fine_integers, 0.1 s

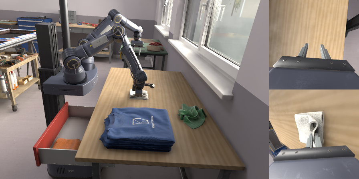R 503 -130 834, 1 58 -81, -1 -81 -58, 7. L 489 377 1011, -1 -42 -91, -100 2 0, 43. Base. Camera 425 -1348 1421, 4 91 -41, 100 -1 7
50291,-12962,83391,-25171,211,-91,744,48875,37651,101105,19605,-20006,4320,4309,0,0,0

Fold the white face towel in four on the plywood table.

50341,-13196,83594,-25535,226,-48,1744,48888,37654,101095,19602,-20005,4325,4309,12,-3,-1
